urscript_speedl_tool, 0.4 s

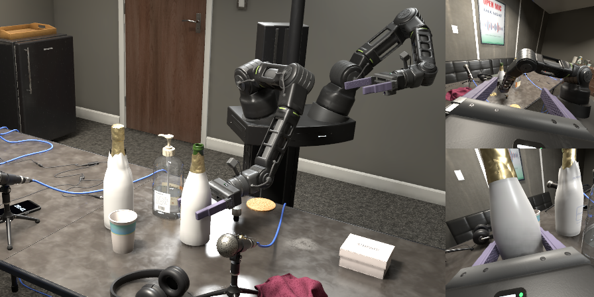R -55 702 1416, -80 17 -58, -59 0 81, 85. L 468 405 1769, -94 17 -28, -26 11 96, 110. Camera 811, 2 34 94, 100 -5 0

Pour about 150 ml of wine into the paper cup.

speedl(in_tool([0.090, -0.011, -0.001, -0.02, -0.15, 0.15]), a=5) # right
rq_move(82) # right
speedl(in_tool([0.001, 0.000, 0.003, 0.00, 0.00, 0.00]), a=5) # left
rq_move(0) # left
